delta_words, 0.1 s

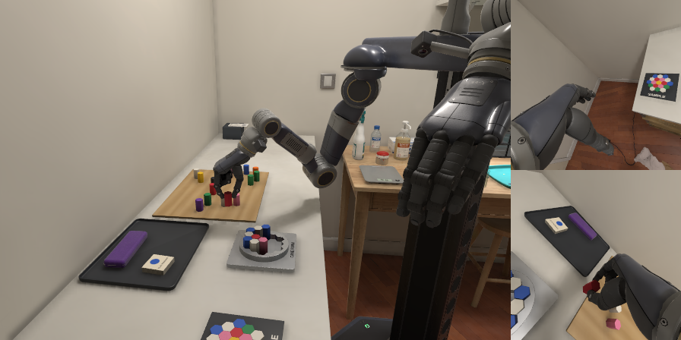R -83 410 917, 0 100 0, -100 -1 -9, 8, tips 15 31 124, 15 63 125, 7 45 63, -10 43 56, -22 42 51. L 213 169 373, 0 100 0, 79 0 62, 96, tips 15 12 123, 21 -106 124, 4 -106 125, -13 -107 122, -28 -104 102. Base. Camera 522, 0 34 94, 100 1 0

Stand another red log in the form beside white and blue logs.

R right 35 down 1 near 37 ccw 7 close 8t501510497i501490497r500500500l500500500 L right 0 tipaway 0 B500500500
